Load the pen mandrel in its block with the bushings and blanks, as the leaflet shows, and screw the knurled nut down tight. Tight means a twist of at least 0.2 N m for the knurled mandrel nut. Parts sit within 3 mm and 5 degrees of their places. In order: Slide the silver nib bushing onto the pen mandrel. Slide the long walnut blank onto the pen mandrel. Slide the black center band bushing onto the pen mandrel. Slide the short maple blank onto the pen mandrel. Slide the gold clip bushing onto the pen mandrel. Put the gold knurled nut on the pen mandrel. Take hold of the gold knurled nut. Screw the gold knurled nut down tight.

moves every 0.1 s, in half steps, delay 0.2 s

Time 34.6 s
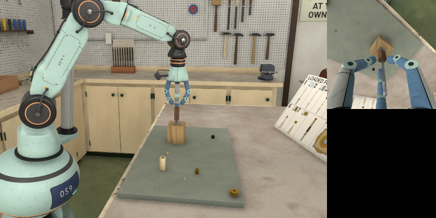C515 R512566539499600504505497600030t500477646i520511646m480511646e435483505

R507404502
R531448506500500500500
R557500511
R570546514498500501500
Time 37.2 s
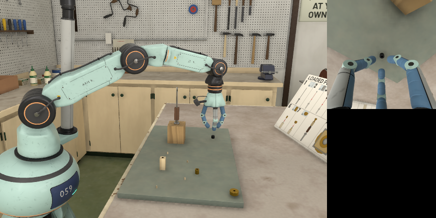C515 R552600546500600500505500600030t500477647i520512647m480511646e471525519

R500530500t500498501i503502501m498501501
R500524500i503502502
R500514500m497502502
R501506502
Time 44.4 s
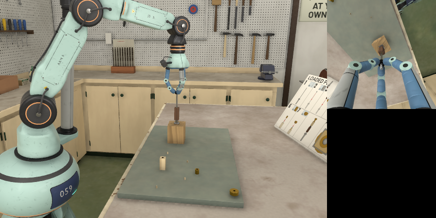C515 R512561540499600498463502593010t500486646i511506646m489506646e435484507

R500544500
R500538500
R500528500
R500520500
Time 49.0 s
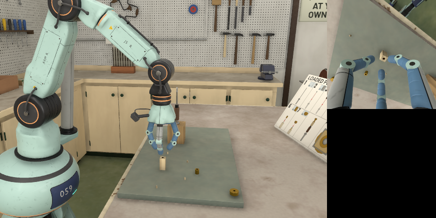C515 R497593473500600500514500599036t500474646i522513647m478513646e428480486

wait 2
R501514504
R502528509
R502534509
R502534506
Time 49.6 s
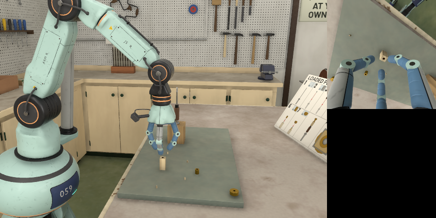C515 R497595474500600500514500599036t500474646i522513647m478513646e429481486

R501530502
R500522500
R500514500
hold
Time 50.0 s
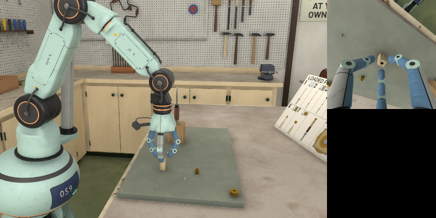C515 R498602475500600500514500599036t500474646i522513647m478513646e433483486

R500502500
hold
hold
hold
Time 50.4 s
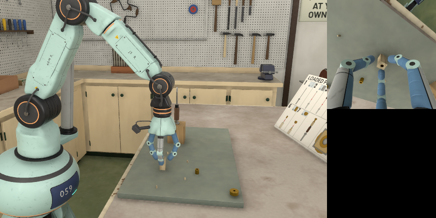C515 R498603475500600500514500599036t500474646i522513647m478513646e434483485

Rt500512500i490494500m510495500
hold
Rt500511500i490495500m510495500
Rt500502499i495498498m504498498
Rt500503497i492496495m508496495
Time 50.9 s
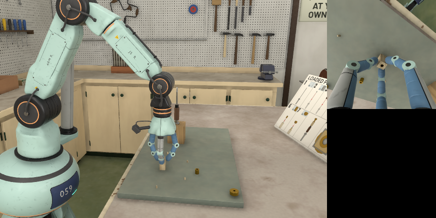C515 R498603475500600500514500599018t500485647i516508648m484509647e434483485

Rt500504496i490495493m509495494
Ri491496495m509496495
Rt500504498
Rm508498496
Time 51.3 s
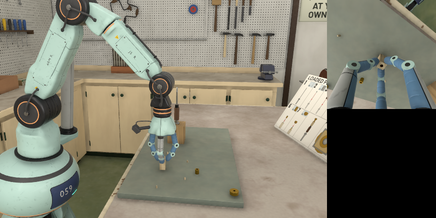C515 R498603475500600500514500599017t500485645i515507646m485507646e434483485

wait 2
R499484498
R500466500m509497497
R501450507
R504442518
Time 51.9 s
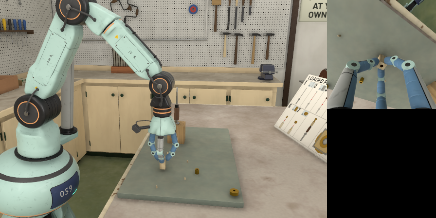C515 R498602475500600500514500599017t500485645i515507646m484508645e433483486

R508436537500498500500i491498496
R513434559
R514434570501498502500
R517432573501496502500
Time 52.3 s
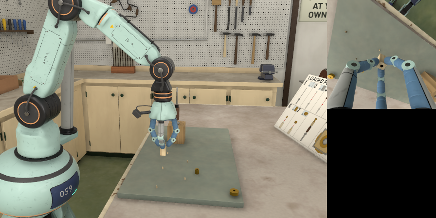C515 R499589479500600500513500599017t500485645i515507646m484508646e426479488

R517432573
R517432573500498500500
R517434573
R516434572501498502500t500503499m510498496
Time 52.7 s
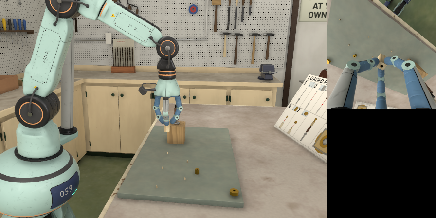C515 R502574495500600499511501599017t500485645i515508646m484508646e423477492

R517434573501496502500
R515432574
R515434574500498500500
R516434572i491497496
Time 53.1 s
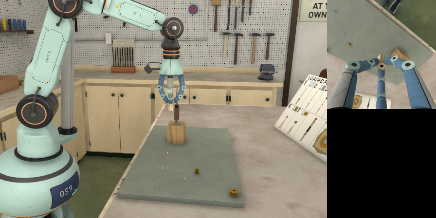C515 R506559511499600499509501600017t500485645i515508646m485508646e423478496

R516434572501498502500
R516438569501496502500
R514448560
R511460550
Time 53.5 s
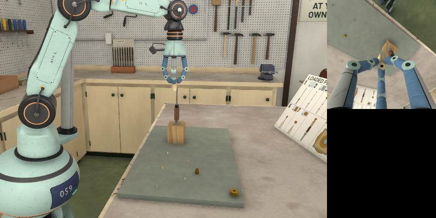C515 R509544527499600498508502600017t500485645i515508646m485508646e427480501

R509482534500498500500m510497495
R506498523
R503506510
R501506502m509497496
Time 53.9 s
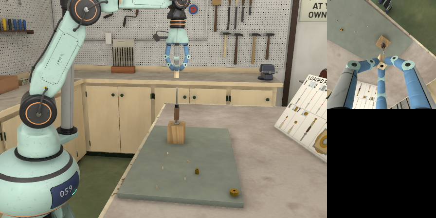C515 R512535539499600498506502600017t500485645i515507646m485508646e433483507

hold
hold
hold
hold
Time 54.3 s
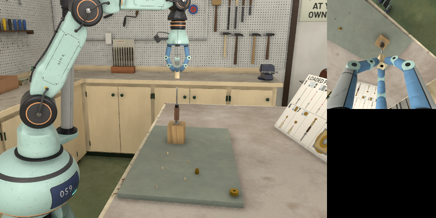C515 R512536539499600498506502600017t500485645i515507646m485508646e434483507

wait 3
R500510500503500500500
R500520500
R500524500502502499500
R498526501502502499500
R498526501
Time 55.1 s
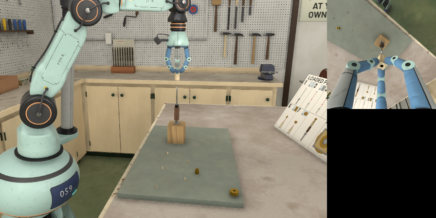C515 R512539539499600499506501600017t500485645i515507646m485508646e433483507

R500524500503500500500
R500520500
R500514500
R500508500
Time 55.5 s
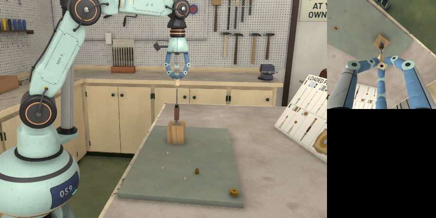C515 R512545540499600501507499600017t500485645i515507646m485508646e433482506

Rm510497496
hold
R500500500
hold
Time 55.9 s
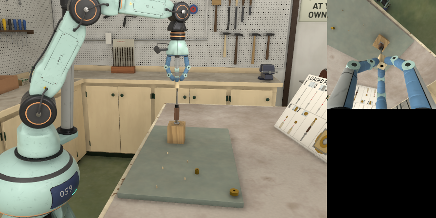C515 R512546540499600501507499600017t500485645i515507646m485508646e433482506

Ri491498496
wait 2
R500508500
R500516500
R500518500
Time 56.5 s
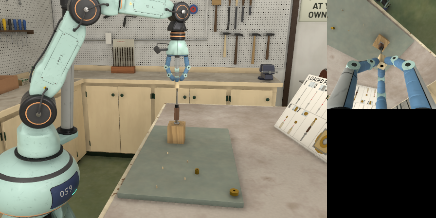C515 R512547540499600501507499600017t500485645i515508646m485508646e433482506

R500516500
R500514500
R500510500
hold
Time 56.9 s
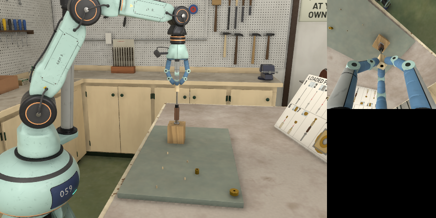C515 R512550540499600501507499600017t500485645i515508646m485508646e433483506

R500504500
hold
Rm510497495
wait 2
R500502503500540500500
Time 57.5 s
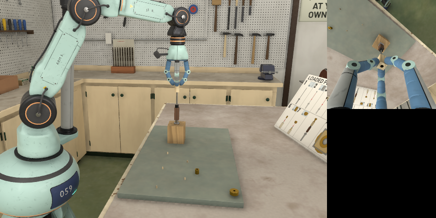C515 R512551540499600501507499600016t500485645i515508646m485508645e433483506

R500500503500578500500
R500498497500588500500i490498496
R498498491500584500500
R496500495500552500500
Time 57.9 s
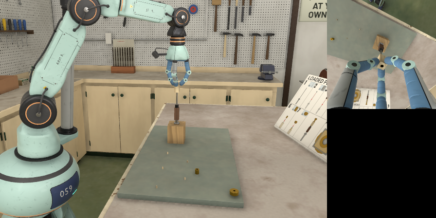C515 R512551540500600501543499590017t500485645i515508646m485508645e432482506

R497500502500514500500
R502500503500464500500
R508500501500426500500
R506500501500412500500
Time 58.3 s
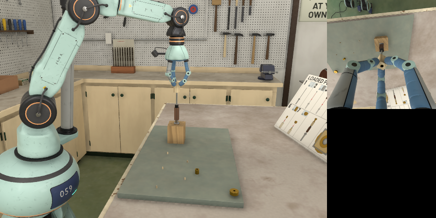C515 R512551539500600501565499576017t500485645i515508646m485508645e432482506

R498500501500414500500
R497502500500446500500m510498496
R497506500
R500506500
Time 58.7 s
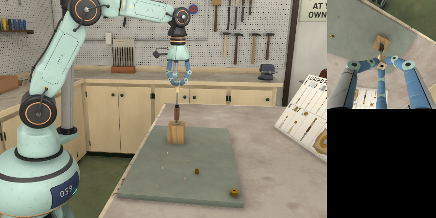C515 R513551540499600501515499599017t500485645i515508646m485508645e433483506

hold
hold
hold
R500516500
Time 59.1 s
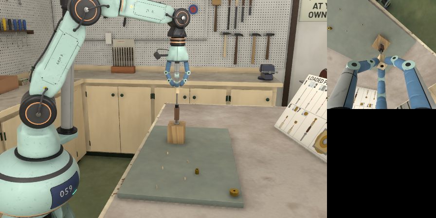C515 R512552539499600501507499600017t500485645i515508646m485508645e433483506

R500536500
R500544500
R500544500
R498536501m510497496
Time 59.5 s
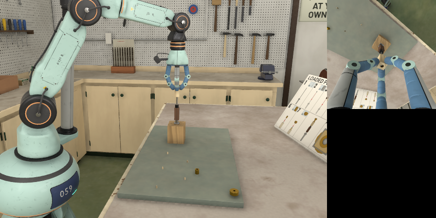C515 R512558540499600501507499600017t500485645i515508646m485508645e434483506

R498524501
R500514500
hold
R500500500
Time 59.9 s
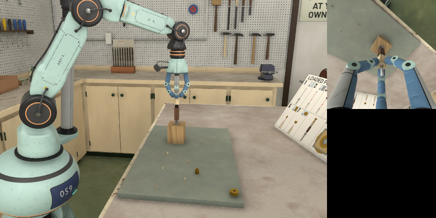C515 R512564540499600501507499600017t500485645i515508646m485508646e434483506

hold
Rt500502499i492499497m508498497
Rt500501500i497500499m503499499
Rt500499500i501501500m499501500
Rt500497500i503502500m497502500
Rt500495500i504502500m496503500
Rt500493501i505503500m495503500
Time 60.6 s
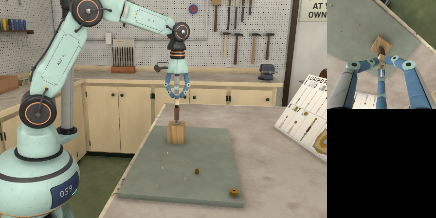C515 R512564540499600501507499600020t500484645i517509646m483509646e434483506

Rt500494501i503503500m497502500
Rt500496501m498501501
R500496500
R500476500
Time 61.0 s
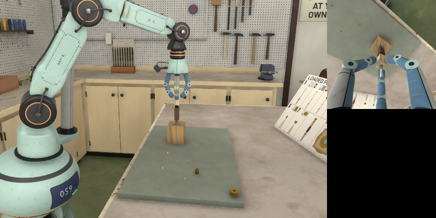C515 R512564540499600501507499600031t500477646i521512646m479512646e434483506

R500450500t500499500i500500501
R502432493
R502430480
R509470450
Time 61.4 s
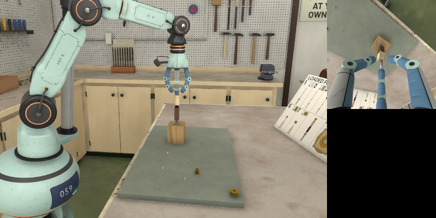C515 R512554539500600501507499600033t500476646i521512647m479512647e433483506

R518512420
R520532406
R520536403
R519540404499500498500
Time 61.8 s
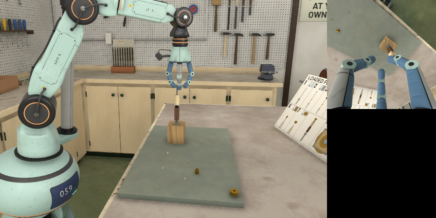C515 R515552526499600501507499600033t500476646i521512647m479512647e432482502

R518544407
R518546410
R519550411
R517554415
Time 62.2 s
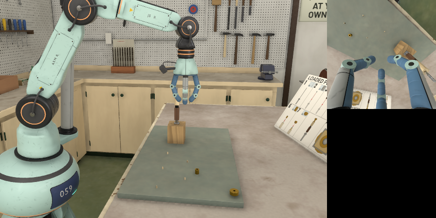C515 R519562505500600502507498600033t500476646i521512647m479512647e434483496

R515560419
R515564422
R515568422
R516566426
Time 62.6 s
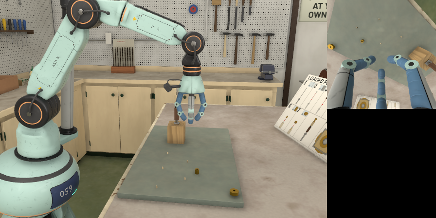C515 R523576484499600502507498600033t500476646i521512647m479512647e441487489

R514566430
R511564446
R507558464
R504548482
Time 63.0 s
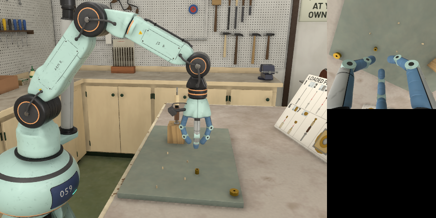C515 R526591470499600502507498600033t500476646i521512647m479512647e448493483

R501538494497500500500
R500522500
R500510500
hold
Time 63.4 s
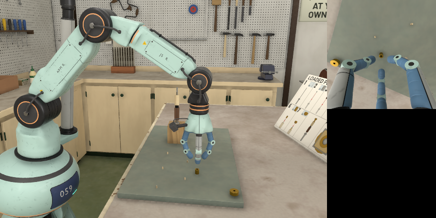C515 R526599467499600501507499600033t500476646i521512647m479512647e451496481

hold
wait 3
R500514500t500501500i497498499m503499499
R500530500t500505498i493496497m507496497
R500536500t500501500i498499499m502499499
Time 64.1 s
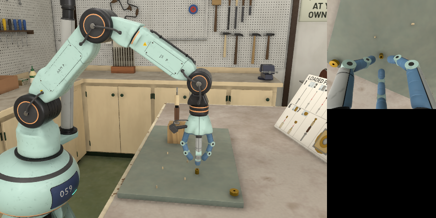C515 R526600467500600500507500600033t500476646i521512647m479512647e451496481

R500534500t500503499i495497498m505497498
R498528501t500499501i501501501m499501501
R498520501t500503499i497498499m503498499
R500512500t500501501i502501502m498501502
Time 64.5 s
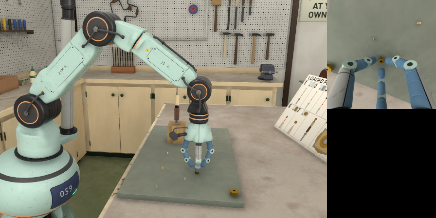C515 R526608467499600500507500600023t500478646i516509645m484509645e454499481

R500506500t500501500i498499500m502499500
R500502500t500498501i502501501m498501501
Rt500500501
hold
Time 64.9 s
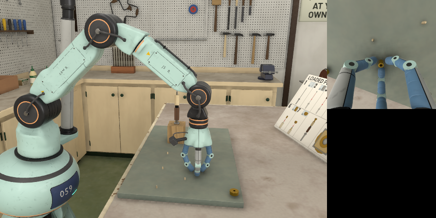C515 R526610467500600500507500600022t500480646i516509646m484509646e455500481

Rt500501500
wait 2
Rt500505500i496498500m503498500
hold
Rt500505500m503498500
Rt500505500i496498500m504498500
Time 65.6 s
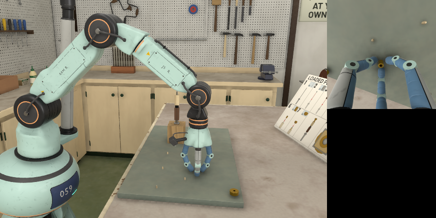C515 R526610467500600500507500600019t500483647i515509646m484509646e455500481

Rt500505500i496498500
Rt500505500i496498500m504498500
Rt500505500i496497500m504498500
Rt500502499i498498499m502499499
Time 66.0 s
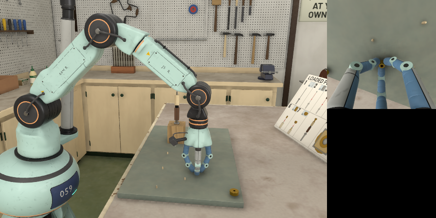C515 R526610467500600500507500600011t500488647i512507647m487508646e455500481

Rt500505497i494496496m506496496
R500502500t500505496i493496495m507496495
hold
Ri494497497m506496497
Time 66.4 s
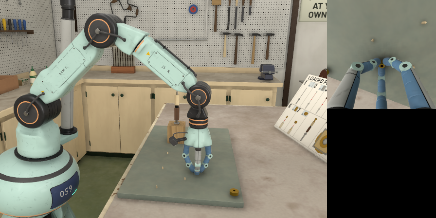C515 R526610467500600500507500600009t500489647i510506646m488507646e455500481

Ri494498497
hold
hold
R500484500
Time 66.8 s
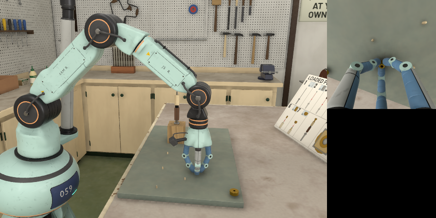C515 R526610467500600500507500600009t500489646i510506646m488507646e455500481

R500466500
R499450508499498498500
R496440521500494500500
R491438543500490500500
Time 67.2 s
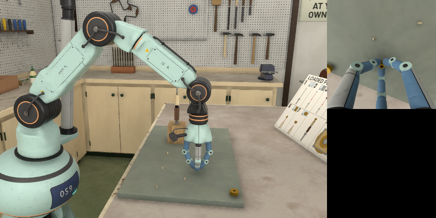C515 R526605467500600500507500600009t500489646i510506646m488507646e453498481

R488438565500488500500
R484438576500488500500
R483436582500486500500
R485438581501486502500
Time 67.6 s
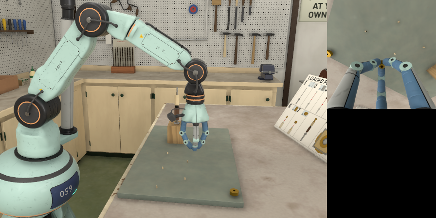C515 R523589481501600500498500600009t500489646i510506646m488507646e445490487

R483438579501488502500
R485438581501488502500
R483438582501486502500
R485438581500486500500
